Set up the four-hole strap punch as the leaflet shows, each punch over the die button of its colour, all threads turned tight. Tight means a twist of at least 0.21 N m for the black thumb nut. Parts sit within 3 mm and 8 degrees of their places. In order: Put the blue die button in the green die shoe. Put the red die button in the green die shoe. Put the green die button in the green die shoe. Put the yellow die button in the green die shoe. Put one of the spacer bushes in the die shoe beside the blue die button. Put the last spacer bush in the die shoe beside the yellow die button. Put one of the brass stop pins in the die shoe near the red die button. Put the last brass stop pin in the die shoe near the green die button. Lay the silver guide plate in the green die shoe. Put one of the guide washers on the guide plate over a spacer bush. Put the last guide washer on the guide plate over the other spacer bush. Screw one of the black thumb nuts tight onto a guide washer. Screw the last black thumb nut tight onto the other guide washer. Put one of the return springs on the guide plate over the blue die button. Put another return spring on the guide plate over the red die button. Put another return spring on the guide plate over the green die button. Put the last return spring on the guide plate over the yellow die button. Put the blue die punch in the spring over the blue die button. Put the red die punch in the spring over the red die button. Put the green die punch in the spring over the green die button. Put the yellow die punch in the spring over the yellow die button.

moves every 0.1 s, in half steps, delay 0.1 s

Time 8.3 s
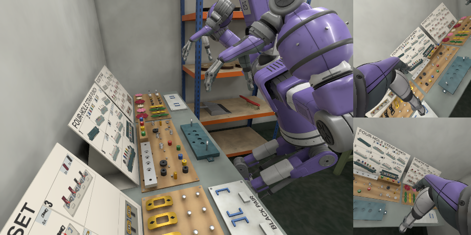C527 R524533468500600500401500514096t515488623i521606624m504606625r487607622e559506536 L538539376500600499599500486096t515512623i521394624m504394625r487393622e588547331

hold
R500494500e490506497 L500494500
R502478500e481506492 L502480500e498482500
R502464498e477500488 L502464500e498468500
R500458500e481492488 L500458500e498462500
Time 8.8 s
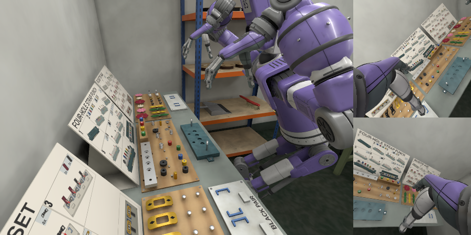C527 R524529468500600500401500514096t515488623i521606624m504606625r487607622e557507536 L538536376500600499599500486096t515512623i521394624m504394625r487393622e588545331

R500466500e485488490 L498464500e500466500
R498480500e486492495 L498476500e500476500
Re490502497
L500502502
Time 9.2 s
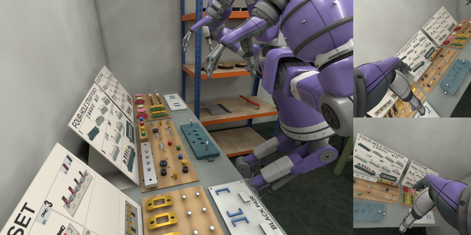C527 R524523467500600500401500514096t515488623i521606624m504606625r487607622e553505533 L538529376500600499599500486096t515512623i521394624m504394625r487393622e587538331

hold
L500498500
hold
B499501502
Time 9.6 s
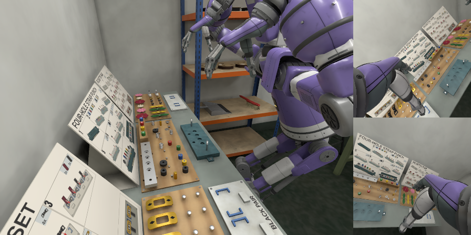C527 R524523468500600500401500514096t515488623i521606624m504606625r487607622e553505533 L538530376500600499599500486096t515512623i521394624m504394625r487393622e587538331

B498506510
B495513522
B492520534
B489526544
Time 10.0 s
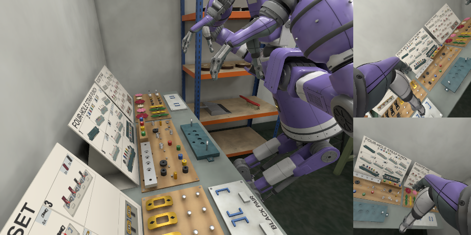C527 R524523460500600500400500510096t515488623i521606624m504606625r487607622e551505528 L542530369500600499600500490096t515512623i521394624m504394625r487393622e592538327

B487530550
B485532555
B485532555
B486531553
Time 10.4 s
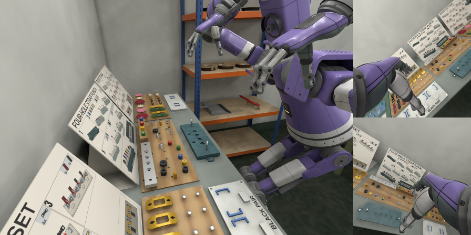C527 R529523430500600500400500494096t515488623i521606624m504606625r487607622e545505503 L560530343500600499600500506096t515512623i521394624m504394625r487393622e614538310

B487529549
B490524541
B492518531
B495511519
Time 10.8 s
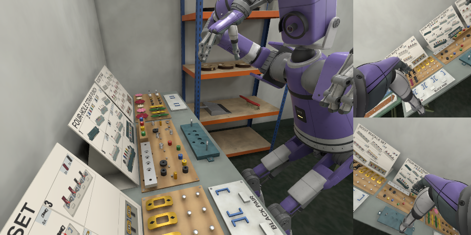C527 R537523404500600500402500480096t515488623i521606624m504606625r487607622e543505478 L580530322500600500598500519096t515512623i521394624m504394625r487393622e640538297

hold
hold
hold
hold
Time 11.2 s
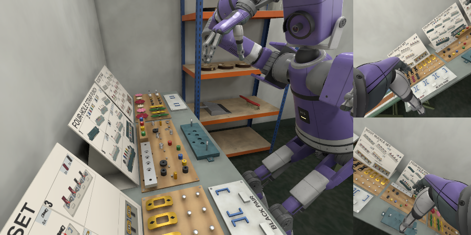C527 R539523401500600500402500478096t515488623i521606624m504606625r487607622e543505472 L583530320500600499598500521096t515512623i521394624m504394625r487393622e646538294

hold
hold
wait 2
Rm500498500
Ri498500500m500481499r500489501
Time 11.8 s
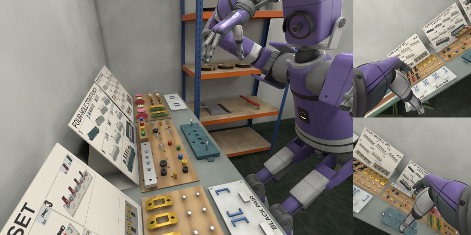C527 R539523400500600500402500478096t515488623i521606624m504606625r487607622e543505472 L583530319500600499598500521096t515512623i521394624m504394625r487393622e646538295

Ri496500500m500456485r500458494
Ri495500500m502444462r502436467
Rm502458456r503448447
Ri498500500m502481468r502476456
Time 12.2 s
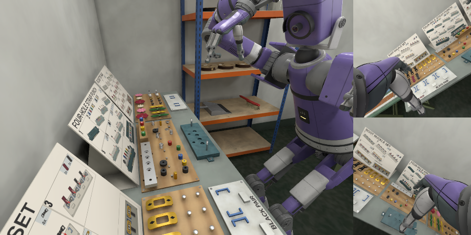C527 R539523400500600500402500478076t515488623i517605624m505553600r488551604e543505472 L583530319500600499598500521096t515512623i521394624m504394625r487393622e646538294

Rr501496478
Rm500499494r500499493
Ri500499500m500500495r500500495
R496508500t500506501i500494501r500501496e501498506 L492504503500510500500
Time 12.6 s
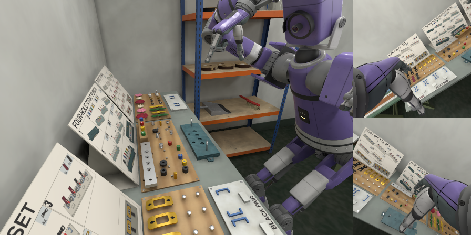C527 R539523400500600500402500478072t515488623i516605624m506543577r490539569e543505472 L583530319500600499598500521096t515512623i521394624m504394625r487393622e646538294

R492518499t500511501i500489501e504494515 L481512510500524500500
R484534498t500512501i499485501e506494521 L466522517500532500500
R476548495t500513500i500486500e502502522 L452532521500536500500
R470562495t500513500i500487500e492518517 L441544524500536500500
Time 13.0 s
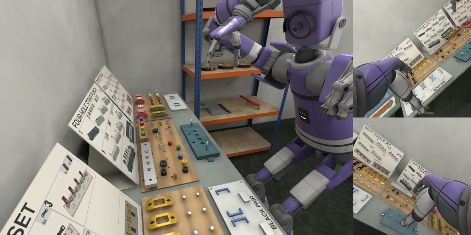C527 R536529400500600500402500478053t515499624i515591625m506543574r490540566e543504475 L578533322500600499600500503096t515512623i521394624m504394625r487393622e645539294

R464572494t500513500i500488500 L435556525502536500500
R462578496t500513500i500487500 L437566522502534500500
R462578496t500512500i500488500 L444576514500534502500
R462580494t500510500i500489500 L453584507500536502500
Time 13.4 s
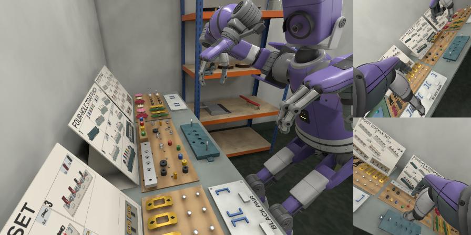C527 R529544399500600500402500478030t515515624i515575625m506543574r490540566e541511477 L565546327501600500597499477096t515512623i521394624m504394625r487393622e644538294

R462580494500498500500t500509500i500496500 L464588498502536502500
R462578494t500501500 L477586490502536502500
R462580494t501508498i501489497m500500499r500500499 L488580485500536502500
R462578494t500501500i500498500m500500501r500500501 L496564483500536500500
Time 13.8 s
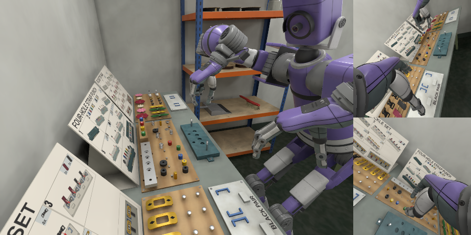C527 R520562398501600500403501478018t515523624i516569625m506543574r490540566e537521478 L558564326500600500587500451096t515512623i521394624m504394625r487393622e644543294

R462578496t500504499i500497499m500501500r501500500 L499546486500536500500
R462576494t500514497i501489497m500500498r500500498 L501526492500526502500
R462578494t500501500i499500500m500501500r500500499
R464578494t501508499i501493499m500500499r500500499 L500502500
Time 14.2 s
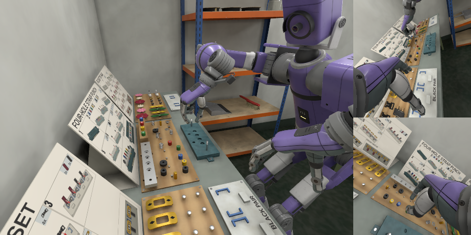C527 R512579397501600500403501478003t515533622i516559623m506544573r490540565e535531478 L558573324499600500575501433096t515512623i521394624m504394625r487393622e644545294

R464578494t500493502i499509502m500500502r500500502 L500500500
R464574494
R468564497r500500501
R476552497i499503501
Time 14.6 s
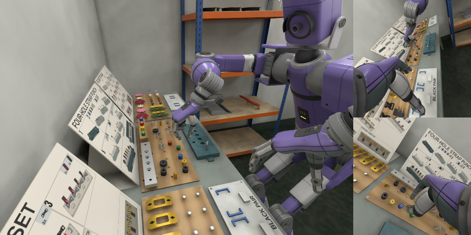C527 R504595396501600500403501478011t516529624i516565625m506544574r490540566e534540477 L558573324499600500575501433096t515512623i521394624m504394625r487393622e644545294

R482536498
R490522499
hold
hold
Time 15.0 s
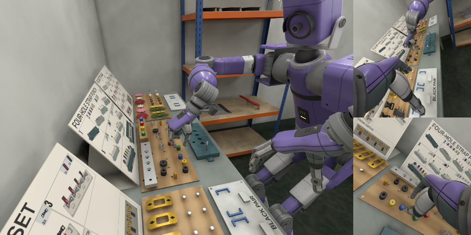C527 R501602395500600500403500478013t515527624i515567625m506544575r490540566e534545476 L558573324499600500575501433096t515512623i521394624m504394625r487393622e644545294

hold
hold
R498514498500498500500
R498530498
R500542498
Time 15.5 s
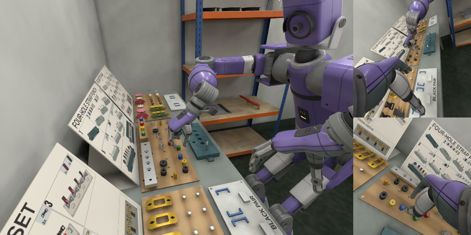C527 R501603395500600500403500477013t515527624i515567626m506544575r490540566e534546476 L558573324499600500575501433096t515512623i521394624m504394625r487393622e644545294

R502548498t500503500i500497500
R502540498500500502500t499505500i500495500
R500528500i500494500e500508498
R498514500t500504500i501494500
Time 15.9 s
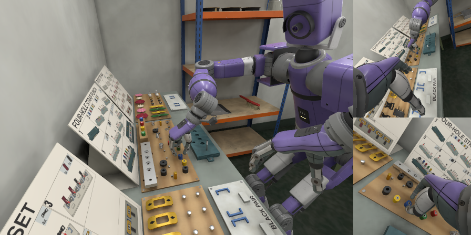C527 R501612395500600500403500477010t515529624i515565626m506544574r490540566e534551475 L558573324499600500575501433096t515512623i521394624m504394625r487393622e644545294

Rt500504500i501494500
Rt501502499i501497499
Rt501506498i501493497m500500498r500500498
Rt501511497i501489496m500500497r500500497
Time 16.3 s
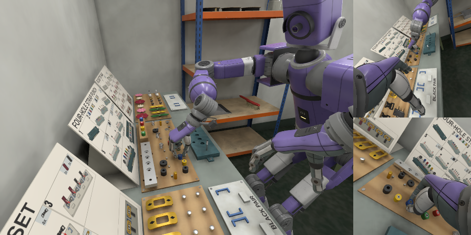C527 R501614395500600500403500477006t515531625i516561626m506544575r490540566e534551475 L558573324499600500575501433096t515512623i521394624m504394625r487393622e644545294

R500498500t501512497
R502484502m500500497r500500497
R507470507m500500497r500500497
R526468523m500500497
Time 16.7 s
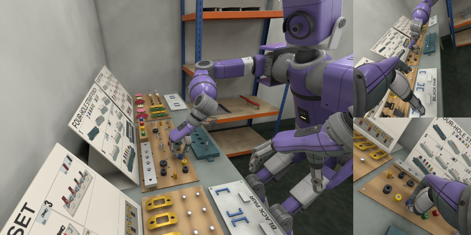C527 R501613395500600500403500477005t515532624i516560625m506544572r490540563e534550475 L558573324499600500575501433096t515512623i521394624m504394625r487393622e644545294

R548478541m500500497r500500497
R564488557
R572496562m500500497r500501497
R572502560
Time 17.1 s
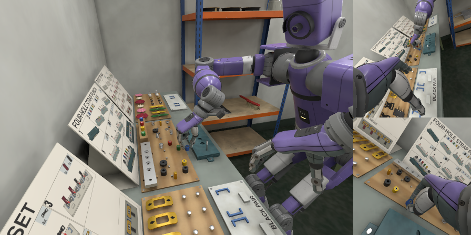C527 R510608403499600500403499477005t515532624i515560625m506544568r490540559e535548484 L558573324499600500575501433096t515512623i521394624m504394625r487393622e644545294

R563504553m500500497r500501498
R548506543
R531510529m500500497r499501499
R515508514
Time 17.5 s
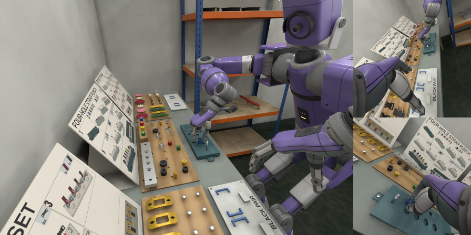C527 R524608414499600500403499477005t515532624i515560625m506544565r490541557e539548494 L558573324499600500575501433096t515512623i521394624m504394625r487393622e644545294

R506504503
hold
hold
hold
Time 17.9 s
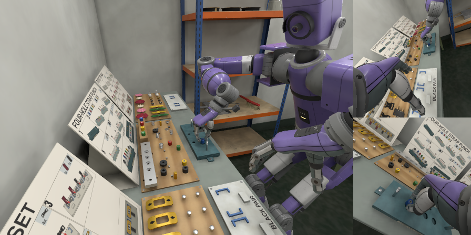C527 R526610416500600500403500477005t515532624i515560625m507544563r489542556e539549496 L558573324499600500575501433096t515512623i521394624m504394625r487393622e644545294

R500504502
R500506502
R500506502
R500504500
R500502500
